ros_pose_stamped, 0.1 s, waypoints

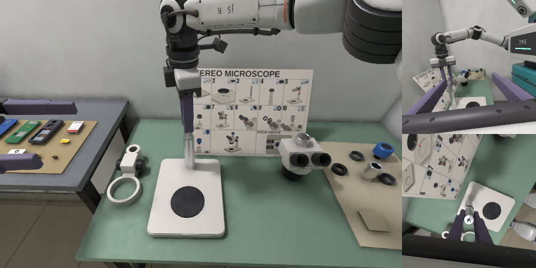R 564 -53 919, 0 0 -100, -100 -6 0, 24. L 443 188 1033, -7 -100 -7, -100 7 1, 128. Base. Camera 153 -15 1246, 74 -13 -66, -18 -98 0
right_pose: {position: {x: 0.5638, y: -0.0527, z: 0.9187}, orientation: {x: 0.728, y: -0.686, z: 0.001, w: 0.001}}
right_gripper: {position: 0.0241}
left_pose: {position: {x: 0.4430, y: 0.1882, z: 1.0334}, orientation: {x: 0.503, y: -0.531, z: 0.462, w: 0.501}}
left_gripper: {position: 0.1280}
base: {forward: 0.0000, left: 0.0000, turn_left: 0.000}

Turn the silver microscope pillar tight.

right_pose: {position: {x: 0.5642, y: -0.0527, z: 0.9193}, orientation: {x: 0.631, y: -0.776, z: 0.001, w: 0.003}}
right_gripper: {position: 0.0002}
left_pose: {position: {x: 0.4428, y: 0.1883, z: 1.0334}, orientation: {x: 0.503, y: -0.531, z: 0.462, w: 0.502}}
base: {forward: -0.0003, left: 0.0000, turn_left: 0.000}
